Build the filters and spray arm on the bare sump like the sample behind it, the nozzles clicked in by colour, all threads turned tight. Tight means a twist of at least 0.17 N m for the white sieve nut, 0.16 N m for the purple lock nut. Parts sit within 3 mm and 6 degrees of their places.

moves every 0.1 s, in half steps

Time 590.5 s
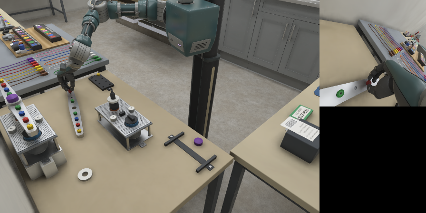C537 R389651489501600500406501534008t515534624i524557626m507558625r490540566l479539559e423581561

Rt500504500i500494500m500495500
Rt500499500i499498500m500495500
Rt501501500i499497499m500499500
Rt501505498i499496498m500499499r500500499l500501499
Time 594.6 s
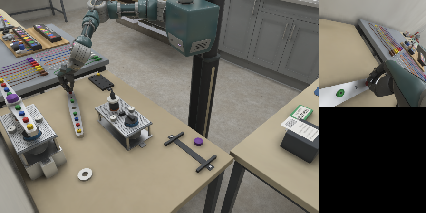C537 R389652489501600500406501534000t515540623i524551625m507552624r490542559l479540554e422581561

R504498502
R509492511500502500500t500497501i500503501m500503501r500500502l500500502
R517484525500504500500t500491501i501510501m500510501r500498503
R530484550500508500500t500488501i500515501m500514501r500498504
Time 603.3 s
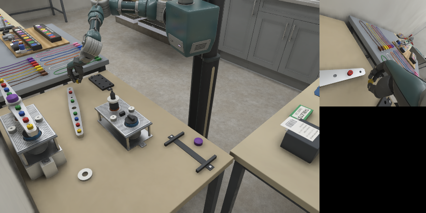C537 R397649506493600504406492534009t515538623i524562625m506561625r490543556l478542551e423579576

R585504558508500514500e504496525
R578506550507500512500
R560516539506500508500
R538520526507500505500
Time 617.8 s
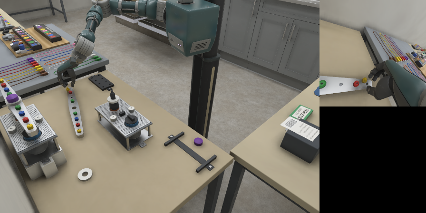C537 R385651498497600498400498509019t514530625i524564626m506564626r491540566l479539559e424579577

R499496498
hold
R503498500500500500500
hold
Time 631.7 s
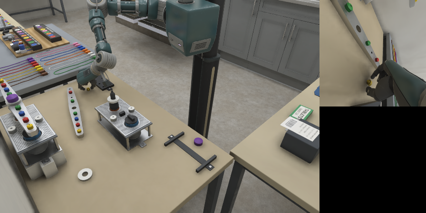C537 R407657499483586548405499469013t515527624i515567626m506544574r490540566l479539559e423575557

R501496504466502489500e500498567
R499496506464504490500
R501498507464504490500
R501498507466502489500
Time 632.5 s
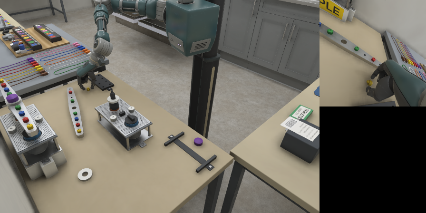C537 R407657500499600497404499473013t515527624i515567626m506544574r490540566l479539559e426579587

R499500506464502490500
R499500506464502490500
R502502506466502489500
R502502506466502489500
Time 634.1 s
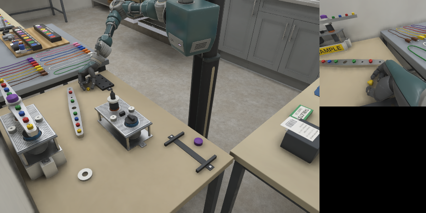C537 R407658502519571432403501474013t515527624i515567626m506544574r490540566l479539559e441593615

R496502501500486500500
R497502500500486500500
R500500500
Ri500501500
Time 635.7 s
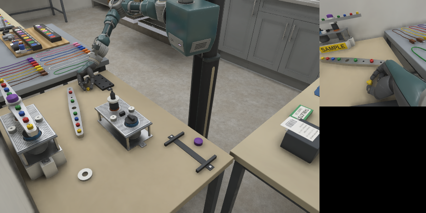C537 R406658502524571434406501467007t515532624i515563626m506544574r490540566l479539559e440591614

Rt499504500i500494500
Rt500504500i501493500
Rt500502499i500496498
Rt500506498i501492497m500500498r500501499l500500499
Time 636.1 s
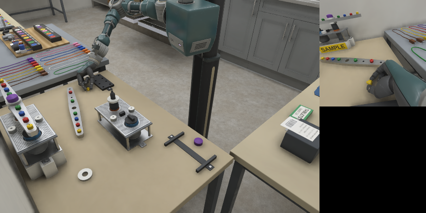C537 R406658502524571434406501467004t515533625i516560626m506544574r490540566l479539559e440591614

R504502499t501509497i502490496m500500497r500500497l501500497
hold
Ri501491497m500500497r500500497
Rt500508498m500500497r500500497l501500497
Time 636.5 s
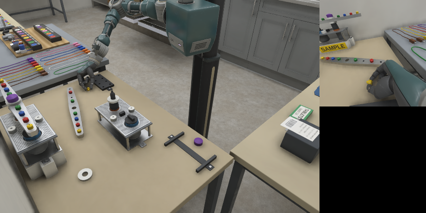C537 R407658502524571434406501467003t516533624i516559625m506544571r490540562l479539556e440591614

hold
Rm500500497r500500497
Rm500500497r500501497l500500498
R503494500
R503484500m500500497r500501498l500501498e498480501
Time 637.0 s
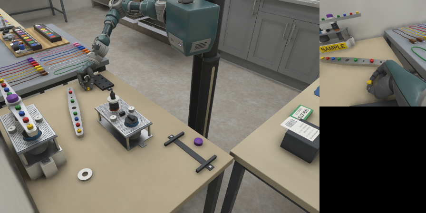C537 R407658502524571434406501467003t515533624i516559625m507544567r490540559l479539553e440590614

R503474498505498503500t500508498i501493498m500500497
R502472496517498509500t501505499i501496499r499501499l500501500
R506476498530496512500m500500501r499501501l500501501
R507480502536496513500m500500502l500501502
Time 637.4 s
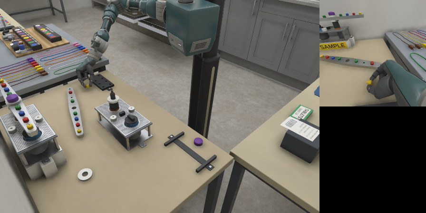C537 R407654502521579442406500466004t515533624i516560626m507544564r490541558l479540552e438583612

R508486507536496513500m500500503r500500502l500500502
R509490508537496514500e487474477
R511490507537496514500e487482477
R511492507537496514500e484478474
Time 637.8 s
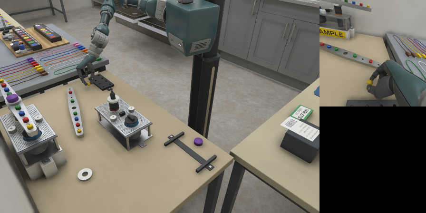C537 R408652505514593465407500464004t515533625i516560626m507544567r490541560l478540554e435576607

R509494508537496514500e483480465
R509494508537496514500e483484465
R512496508536496513500e484492467
R512496508535496515500e482488458
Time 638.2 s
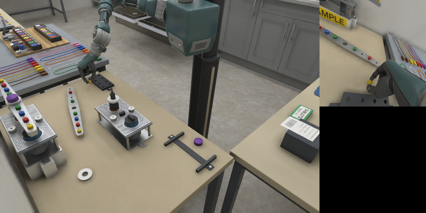C537 R409651508505599490408501461004t515533625i516560626m507544567r490541560l478540554e432573600

R512500508535496515500e481482454
R511500507535496515500e481480444
R510500510535498515500e482480442
R510500510535498515500
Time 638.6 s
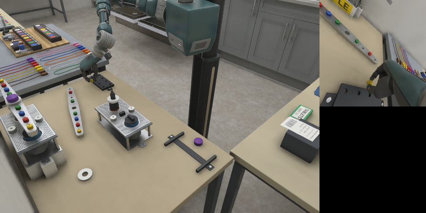C537 R410651511494599515409501459004t515533625i516560626m507544567r490541560l478540554e428569589

R510500510535496515500
R509500508537496517500e486508447
R509500508535496518500e487516449
R510502510534496517500
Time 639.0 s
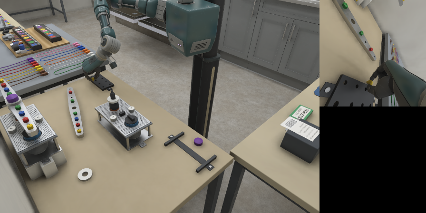C537 R412651514482590539410500457004t515533625i516560626m507544567r490541560l478540554e425569578

R510502510535496515500
R513504510537498517500
R512506508531498516500
R509510508526496513500
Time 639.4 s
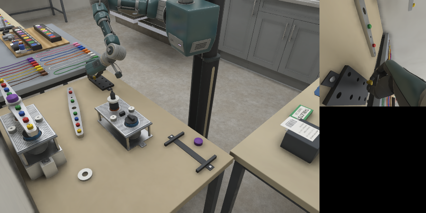C537 R413652517471576559410500456004t515533625i516560626m507544567r490541560l478540554e423570565

R505510506517498509500
hold
hold
hold
R502502499
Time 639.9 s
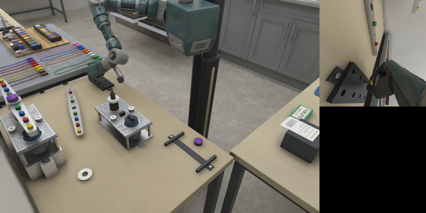C537 R413653518468570564411500455004t515533625i516560626m507544567r490541560l478540554e423571561

R502506499
R502508499e501500492
R502506499e501498492
R502504499e500504497
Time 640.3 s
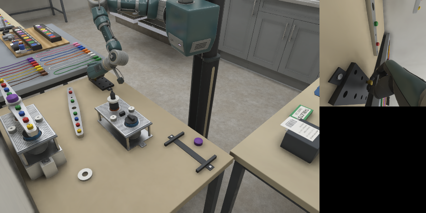C537 R413654518468570564411500455004t515533625i516560626m507544567r490541560l478540554e423571559

R503504500e500506500
R503504500
R502504499
hold
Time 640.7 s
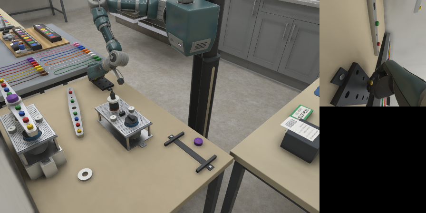C537 R413655518468570564411500455004t515533625i516560626m507544567r490541560l478540554e423572559

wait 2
R503500500
hold
R503502500
hold
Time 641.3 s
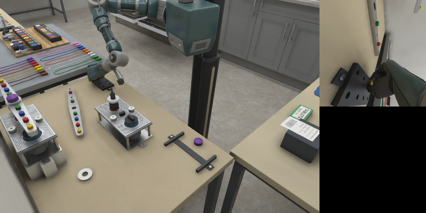C537 R413656518468570564411500455004t515533625i516560626m507544567r490541560l478540554e423572559

hold
R503500500
R503498500
hold
hold
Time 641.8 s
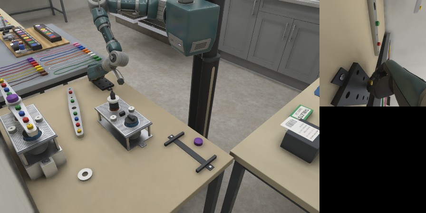C537 R413656518468570564411500455004t515533625i516560626m507544567r490541560l478540554e423572559

hold
Rt500504499i500497499
Rt500501500i500499500
Rt500499500i500501500
Rt500498500i500501500
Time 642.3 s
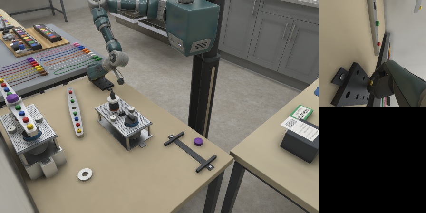C537 R413656518468570564411500455005t515532625i516561626m507544567r490541560l478540554e423572559

Rt500498500i500502500
Rt500497500i500503500
Rt500496500i499505500m500500501r500500501l500500501
Rm500499503r500499503l500499502
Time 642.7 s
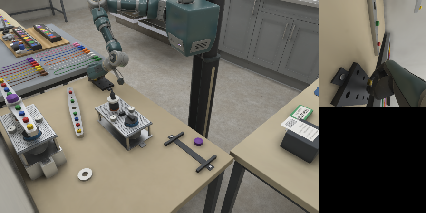C537 R413656518468570564411500455010t515529625i516564626m507544568r490541560l478540554e423572559

Rm500498504r500499505l501499503
Rm500499504l501499503
Rr500500502
Rm500500502r500500502l500500502
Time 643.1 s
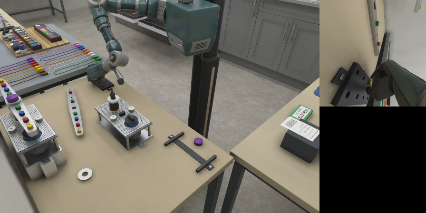C537 R413656518468570564411500455012t515527625i515567626m507543572r490540565l479539558e423572559

R502498499m499501502
hold
hold
hold
R503484500t500497500i500503500
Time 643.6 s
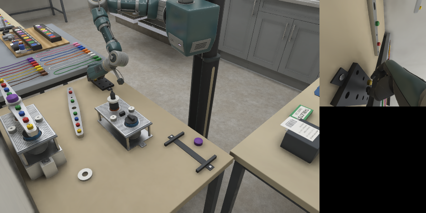C537 R413655518468570564411500455013t515527625i515567626m506543574r490540566l478539559e423572559

R503470500499500498500
R502472499489508496500
R500484500480516491500
R498490501473522488500
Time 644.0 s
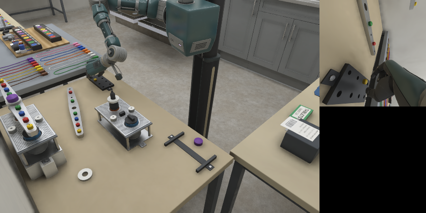C537 R413651518474575560408500460017t515524625i515569626m506544574r490540566l478539559e423570565

R498492504471522490500
R500492503470522491500e505500547
R501492502470522491500
R500492503471522492500
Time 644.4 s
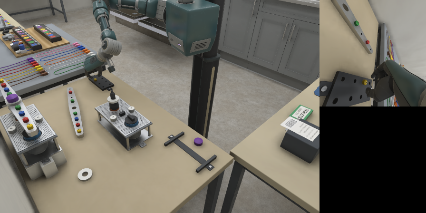C537 R413650518488588545403500475017t515524625i515569626m506544574r490540566l478539559e424570575

R499494506469522494500
R501494504468522495500
R501494504469524496500
R502494506470522498500
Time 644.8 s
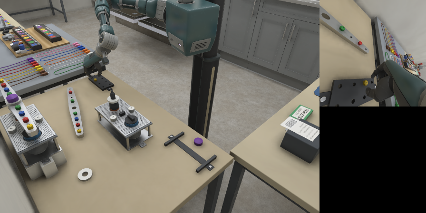C537 R413649518497596528401500489017t515524625i515569626m506544574r490540566l478539559e426572585

R502494506469522499500
R503496508467522501500
R503498508470522501500
R504500505483514501500e509502524
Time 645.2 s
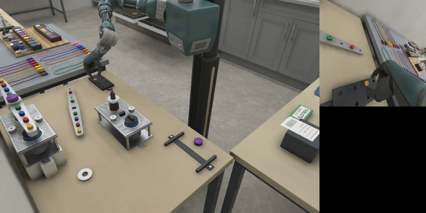C537 R413649519501600503400501507017t515524625i515569626m506544574r490540566l478539559e429575595

hold
hold
R502500499500500500500
hold
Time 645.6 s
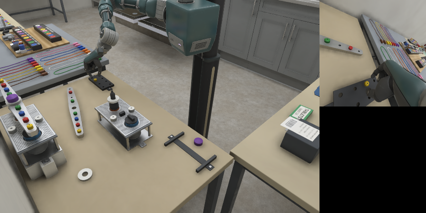C537 R413649519501600501400501509017t515524625i515569626m506544574r490540566l478539559e429575595

Rt500496501i500505501m500500505
Rt500485502i502517502m499501521
Rt500473500i505528500m499522542
Rt500469498i505528498m499555545
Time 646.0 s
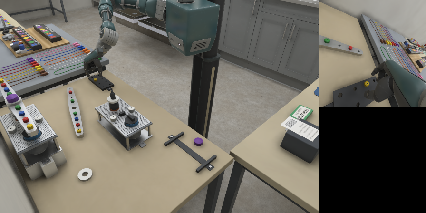C537 R413649519501600500400501509039t515511626i517586628m505545596r490540566l478539559e429575595

Rt500477496i503520496m501555529
Ri504510497m501542509
Rt500496499m501519500
hold
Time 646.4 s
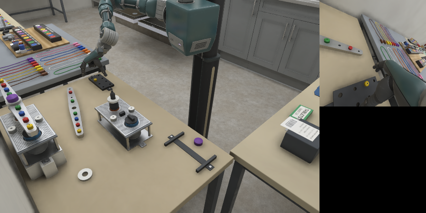C537 R413649519501600500400501509096t515489623i522605624m506603626r490540566l478539559e429575595

Ri501501500
Rt500505502i501493502m500497500
R503502500t500510502i500486502m500491500
R503504500t500511501i500484501m500488500
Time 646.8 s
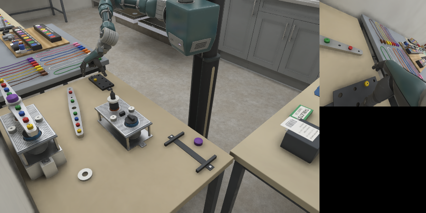C537 R413649519501600500400501509094t515492624i524599626m506603626r490540566l478539559e429575595

R503504500t500511500i500489500m500489500
R502504499i500490500m501489500
R502504499i500489500m501488500
R502504499t500503498i500489500m500488500
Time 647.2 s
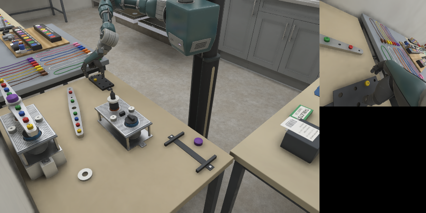C537 R413650519501600501400501509067t515503625i523584626m507588626r490540566l478539559e429576595

R502504499t500508500i500489500m500488500
R503504498t500512500i500488500m500488500
R503504498t500512500i500494500m500487500
R503504500t500510500i500494500m500494500
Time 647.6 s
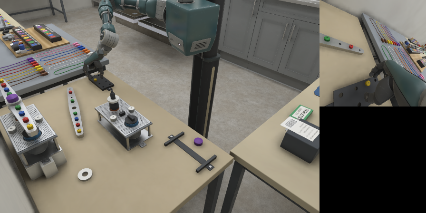C537 R413651519501600500400501509042t515514625i523570626m506573626r490540566l478539559e429576595

R503504500t500511500m500494500
R503504500t500507500i500498500m500499500
R502504499t501506499i500495499m500494499r500500499
R502504499t500501500i500499500m500499500r500500501
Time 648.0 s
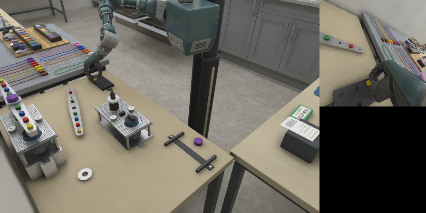C537 R413652519501600500400501509028t515524624i523567626m506568626r490540566l478539559e429577595

R503504498t500503499i500498499m500498499r500500501
R503504498t501513497i499495498m500495498r500500498l501500498
R502504499t500501500i500501500m500500499r500500499l501500500
R502504499t500506499i500498500m500497499r500500498l500500499
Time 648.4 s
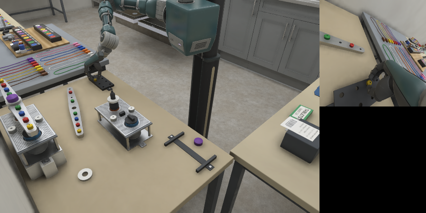C537 R413653519501600501400501509016t516532623i523563624m506563624r490540565l479539558e429577595

R503504500t499495501i501504501m500504501r500500501l500500501
R503504500t500497501l500500501
R502504499
R502504499t500498501m500501501
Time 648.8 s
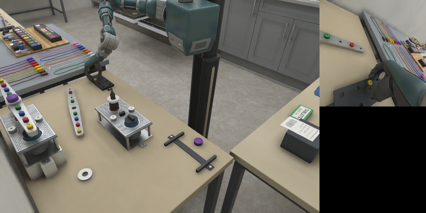C537 R413654519501600500400501509024t515527624i524566625m506567625r490540566l479539559e429578595

hold
hold
hold
R503502500
R503504500
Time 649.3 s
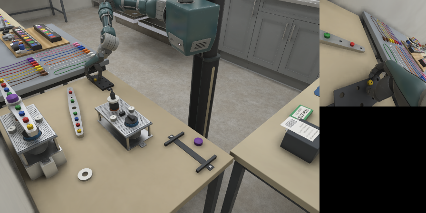C537 R413655519501600500400501509025t515527624i524567625m506567625r490540566l479539559e429578594

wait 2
Rt500504500i500498500m500497500
Rt500506500i500492500m500495500
Ri500495500m500495500
Rt500505500i500495500m500495500
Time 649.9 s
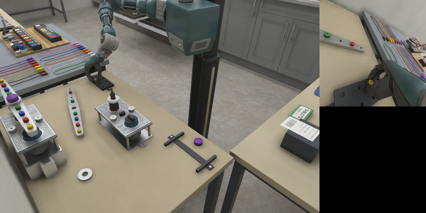C537 R413655519501600500400501509016t515531625i524562626m506563625r490540566l479539559e429578594

Rt500505500i499500500m500495500
Rt500502499i499498499m500499499
Rt500506498i499496499m500499499r500500498l500500499
Rt501506498m500499499r500500497l501500497
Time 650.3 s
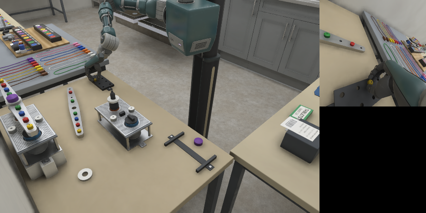C537 R413655519501600500400501509011t515534624i523560625m506560625r490540566l479539559e429578595

R502500499i500497499m500497499
Ri500497499r500500497
Rt500504499r500500497l501500498
Rl500500498
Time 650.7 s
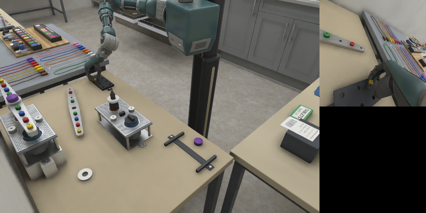C537 R413655519501600500400501509009t515535624i524559625m507559625r490540562l479539556e428578594

Rt500505499r500500497l500500498
Rl500501498
R503492500
R502486499r500501499
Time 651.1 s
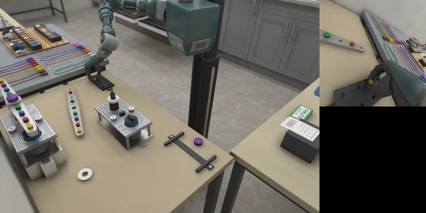C537 R413655519501600501400501509009t515535624i524559625m507559625r490540559l479540553e429578595

R495478494
R486476486i499496499m499497499r500501499l500501499
R465482469
R444492452e486490460
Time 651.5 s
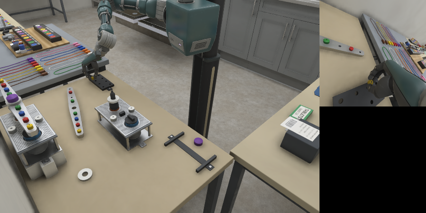C537 R409651516501600500400501509009t515535624i524559625m506559625r490541558l479541553e428577593

R430496444r499501499e484492444
R426498439e484496444
R428498442t501507498e486502447
R435500447t501508498i499496499m500497499r500501499l500501499e489506450
